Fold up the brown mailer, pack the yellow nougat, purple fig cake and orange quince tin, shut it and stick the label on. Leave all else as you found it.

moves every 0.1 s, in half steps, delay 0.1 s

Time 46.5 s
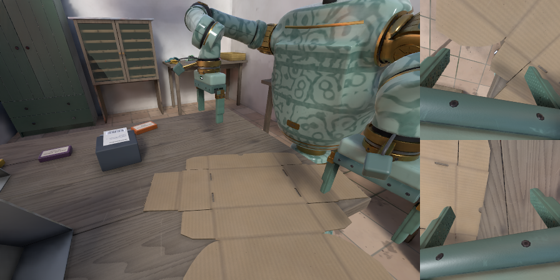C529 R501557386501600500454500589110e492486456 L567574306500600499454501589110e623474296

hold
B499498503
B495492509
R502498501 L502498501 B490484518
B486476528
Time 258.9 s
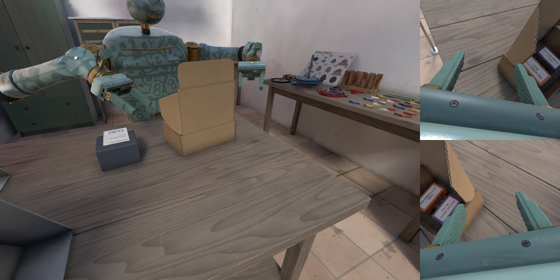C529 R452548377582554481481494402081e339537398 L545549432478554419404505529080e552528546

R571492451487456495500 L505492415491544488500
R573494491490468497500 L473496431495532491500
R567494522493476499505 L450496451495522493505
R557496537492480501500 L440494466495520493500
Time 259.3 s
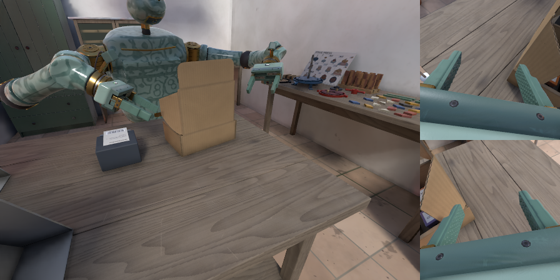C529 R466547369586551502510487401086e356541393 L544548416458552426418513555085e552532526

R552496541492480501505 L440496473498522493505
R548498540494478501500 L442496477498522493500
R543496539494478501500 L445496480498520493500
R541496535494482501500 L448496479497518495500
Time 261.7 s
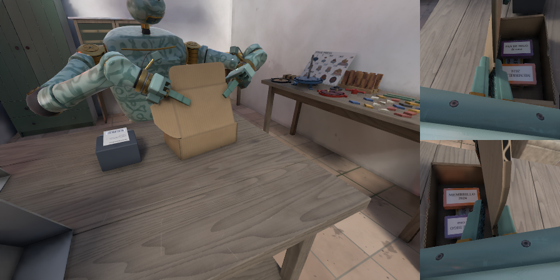C529 R482549395583551522546460421030e370546392 L513551413441554439453538579006e550537517

R429458477
R410448473 L499502494508500506500
R413446468502502501513 L503498487517500511500
R454456449509506505500 L506496482521500512500
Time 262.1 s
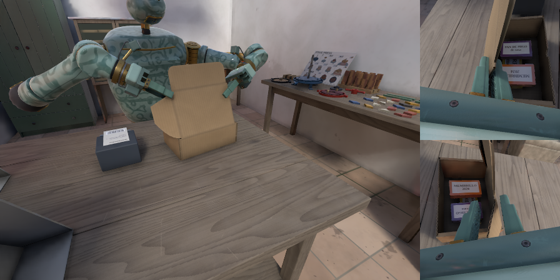C529 R468541391583552522546460420042e360542392 L513550413440554441452534581006e550536516

R494468427518510506512 L506498482521498512500
R517476417519514508500 L509498482521498512500
R520478416519516508505 L508500483520498510500
R520496426515512507500 L503500490513498505500
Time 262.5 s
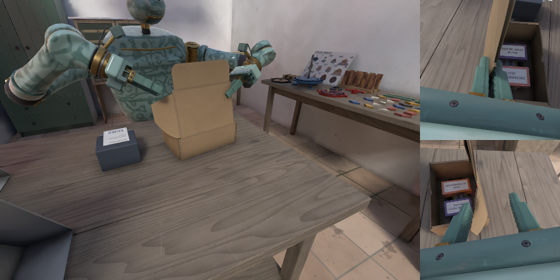C529 R467534375582553522541472413060e361537391 L515549409435557450450517585006e548533508

R520524442509508505500 L501502496
R517556465
R513572487500504500500e503530505
R507552498
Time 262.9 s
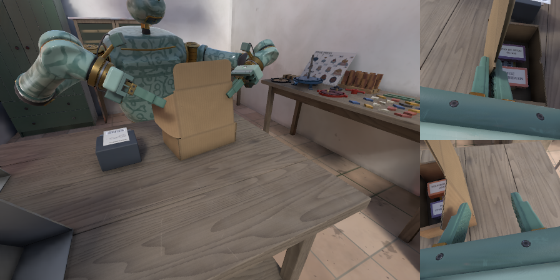C529 R471543365582554521537479409060e369538390 L516549408434557451449513585006e547532505

hold
hold
hold
hold
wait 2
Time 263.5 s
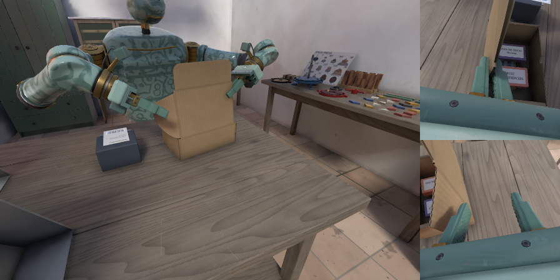C529 R471546365582554520536479409060e368539391 L516549408434557451449513585006e547532505

R498500499
hold
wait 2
R492502519501500498510
R485506539501500498526
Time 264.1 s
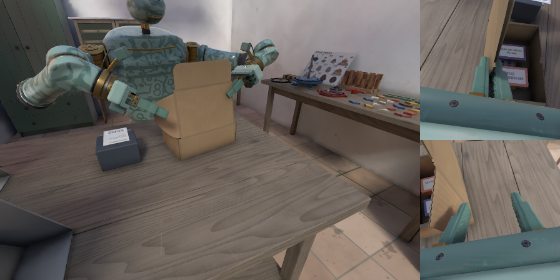C529 R471546365582553520536479409060e367540391 L516549408434557451449513585006e547532505

R483506545501508498500
R488504544502512497504
R505504542501508498500
R524502537
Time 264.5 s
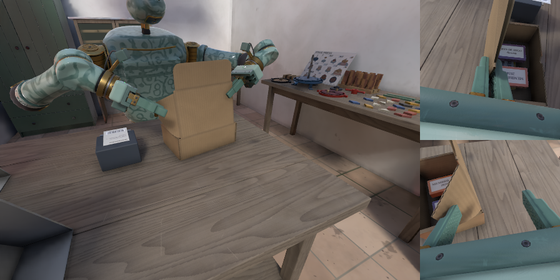C529 R469547374584552516530479407090e359542392 L516549408434557451449513585006e547532506

R537500531500498500500
R540498526500496500500
R540498524500494500500
R537498521500492500490
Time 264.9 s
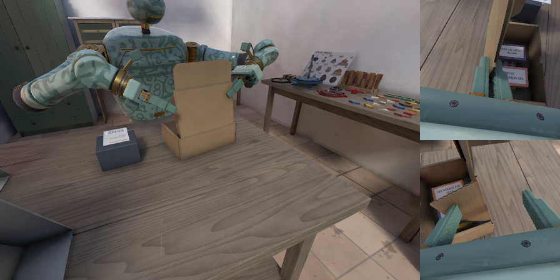C529 R476547380583552517532479408090e366542392 L516549408434557451449513585006e547532505

R534498519499490502500
R531498519499492502473
R520502523499494502500
R508502522500496500500
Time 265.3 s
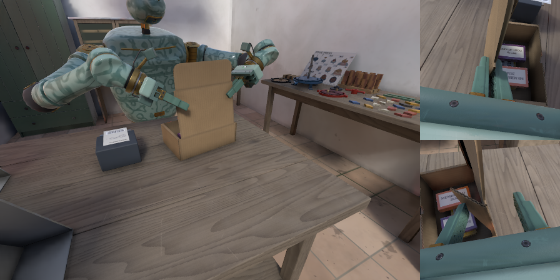C529 R483547385582553522538479410055e373542391 L516549408434557451449513585006e547532505

R502502514
hold
R499500502
R499500502500500500491
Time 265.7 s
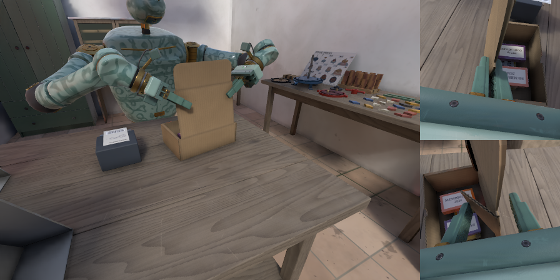C529 R484548387581553524540479411055e373543391 L516549408434557451449513585006e547532506

hold
R500500500500500500476
R499500504500494503500
R499502512502488504490
